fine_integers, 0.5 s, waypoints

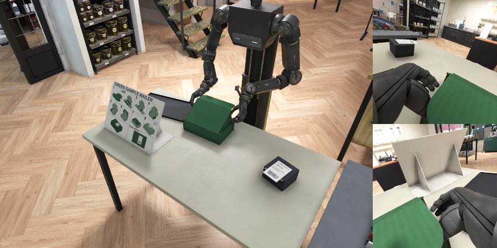R 479 -108 105, 61 52 -60, 65 -76 0, 28, tips 13 19 104, 18 60 105, 3 60 105, -10 60 102, -24 62 92. L 466 128 105, 66 -44 -61, -56 -83 0, 35, tips 11 -14 104, 18 -62 106, 4 -61 105, -10 -62 102, -23 -64 92. Base. Camera 1535 724 1023, -59 -52 -62, -63 77 -5
47891,-10803,10475,-24055,-8815,-11996,2792,1255,1939,10430,1801,5999,10523,330,5982,10515,-1042,6026,10184,-2351,6170,9154,46559,12838,10532,24919,-7572,12356,3527,1103,-1376,10449,1769,-6188,10577,381,-6138,10547,-1049,-6206,10193,-2311,-6358,9178,0,0,0

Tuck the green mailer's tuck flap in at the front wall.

45198,-16181,11013,-24056,-8826,-12013,4337,1273,1158,10459,1799,6666,10525,331,6663,10555,-1041,6754,10181,-2357,7012,9164,43263,17808,11155,24909,-7570,12388,4332,1290,-1113,10503,1763,-6757,10571,383,-6769,10542,-1047,-6807,10187,-2304,-6975,9164,-19,0,0
